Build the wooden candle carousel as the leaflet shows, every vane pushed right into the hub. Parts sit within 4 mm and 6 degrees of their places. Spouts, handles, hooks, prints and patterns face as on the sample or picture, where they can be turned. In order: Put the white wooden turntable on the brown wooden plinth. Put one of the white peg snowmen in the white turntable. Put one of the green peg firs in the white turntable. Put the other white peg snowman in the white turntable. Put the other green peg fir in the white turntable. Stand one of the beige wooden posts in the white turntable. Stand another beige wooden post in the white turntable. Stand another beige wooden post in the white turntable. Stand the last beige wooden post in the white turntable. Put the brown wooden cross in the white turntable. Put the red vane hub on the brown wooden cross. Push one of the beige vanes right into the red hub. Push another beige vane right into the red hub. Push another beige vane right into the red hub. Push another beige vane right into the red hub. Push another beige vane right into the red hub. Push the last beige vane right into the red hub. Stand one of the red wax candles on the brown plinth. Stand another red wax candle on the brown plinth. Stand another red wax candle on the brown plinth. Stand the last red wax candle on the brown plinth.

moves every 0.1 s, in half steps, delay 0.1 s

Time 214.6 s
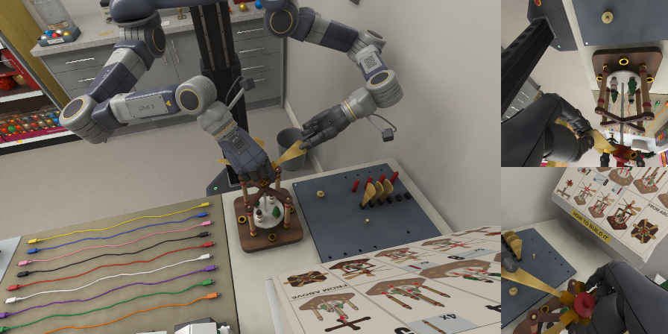C550 R498620343524596517557501418035t513513624i514581625m506543574r490541566l479539560e393588365 L524620362414506449524417450000t516459624i521447626m508447625r490457556l478458551e587599451

L482498493
R506498512t507503500i502497500 L482498493
L482498493
R508498512t508504500i503496500
L486498494
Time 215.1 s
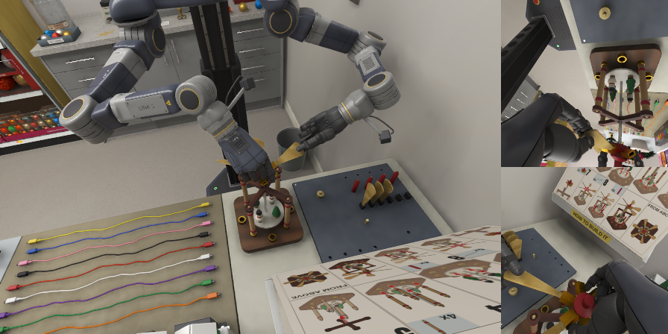C550 R498620343524596517557501418035t513513624i514581625m506543574r490541566l479539560e393588365 L523620361414507449524417450000t516459624i521447626m508447625r490457556l478458551e587599449

Ri503496501
Rt509504501 Lt504469484
R508498512500498498500
Rt510505500i503495500
hold
R504498510 L490496498498502498500
R498498506 L492496498494502496500
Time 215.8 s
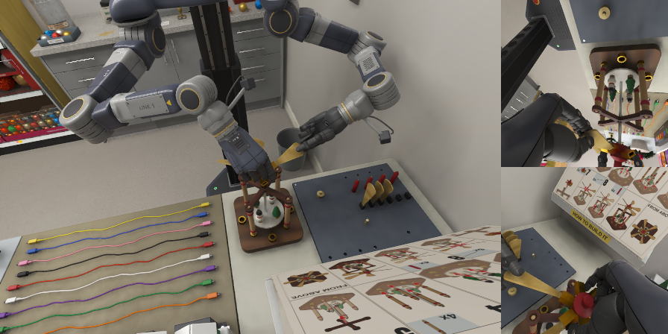C550 R498620343523596517557501418035t515513625i515581626m506543574r490541566l479539560e394587365 L523620361414507449523416450000t516459624i521447626m508447625r490457556l478458551e587599449

R496500504t509506500i502495500 L494498498492502496500
R496498504i502495499 L496498500494502496500t502476489i499515493m498512493
R498498504i501495499 L496498502496502496500t501492497i500505498m499504498
Rt504506499 Lt500501500i499499500m499499500
L496498500t499502500i497498500m499498500
